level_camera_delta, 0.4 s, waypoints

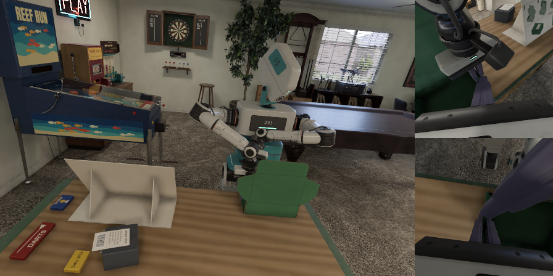R 239 686 933, 0 100 -1, 100 0 -1, 8. L 242 610 985, -36 71 -61, -86 0 51, 0. Base. Camera 1548, 3 38 92, 100 -9 0

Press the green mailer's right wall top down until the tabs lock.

R500506500501500500492 L500517499500500500500 B500500500
